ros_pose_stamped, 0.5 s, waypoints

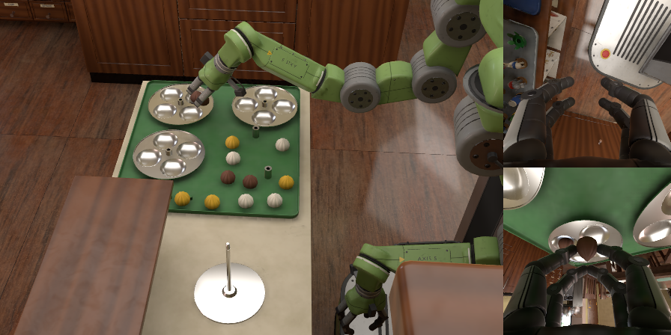R 683 -248 906, 51 -23 -83, 41 91 -1, 27, tips 18 -21 146, 18 22 146, -18 6 146, -18 -6 146. L 213 187 560, 0 0 -100, -94 -34 0, 39, tips 18 27 147, 18 -27 147, -18 -27 147, -18 27 147. Base. Camera 397 997 1889, 8 -70 -71, -99 -12 1
right_pose: {position: {x: 0.6831, y: -0.2475, z: 0.9062}, orientation: {x: 0.198, y: 0.935, z: -0.064, w: 0.288}}
right_gripper: {position: 0.0272}
right_thumb: {thumb_x: 0.0184, thumb_y: -0.0212, thumb_z: 0.1464}
right_index: {index_x: 0.0184, index_y: 0.0219, index_z: 0.1464}
right_middle: {middle_x: -0.0184, middle_y: 0.0060, middle_z: 0.1459}
right_ring: {ring_x: -0.0184, ring_y: -0.0060, ring_z: 0.1459}
left_pose: {position: {x: 0.2131, y: 0.1873, z: 0.5600}, orientation: {x: 0.818, y: -0.575, z: 0.000, w: 0.000}}
left_gripper: {position: 0.0388}
left_thumb: {thumb_x: 0.0184, thumb_y: 0.0275, thumb_z: 0.1468}
left_index: {index_x: 0.0184, index_y: -0.0273, index_z: 0.1466}
left_middle: {middle_x: -0.0184, middle_y: -0.0273, middle_z: 0.1466}
left_ring: {ring_x: -0.0184, ring_y: 0.0274, ring_z: 0.1466}
base: {forward: 0.0000, left: 0.0000, turn_left: 0.000}

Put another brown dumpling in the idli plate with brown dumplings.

right_pose: {position: {x: 0.7733, y: -0.3112, z: 0.9022}, orientation: {x: 0.219, y: 0.929, z: -0.067, w: 0.292}}
right_gripper: {position: 0.0134}
right_thumb: {thumb_x: 0.0184, thumb_y: -0.0151, thumb_z: 0.1450}
right_index: {index_x: 0.0184, index_y: 0.0137, index_z: 0.1446}
right_middle: {middle_x: -0.0184, middle_y: -0.0016, middle_z: 0.1432}
right_ring: {ring_x: -0.0184, ring_y: 0.0016, ring_z: 0.1431}
left_pose: {position: {x: 0.2121, y: 0.1874, z: 0.5603}, orientation: {x: 0.818, y: -0.575, z: 0.000, w: 0.001}}
left_gripper: {position: 0.0392}
left_thumb: {thumb_x: 0.0184, thumb_y: 0.0277, thumb_z: 0.1468}
left_index: {index_x: 0.0184, index_y: -0.0279, index_z: 0.1468}
left_middle: {middle_x: -0.0184, middle_y: -0.0279, middle_z: 0.1468}
left_ring: {ring_x: -0.0184, ring_y: 0.0277, ring_z: 0.1468}
base: {forward: -0.0001, left: -0.0001, turn_left: 0.000}
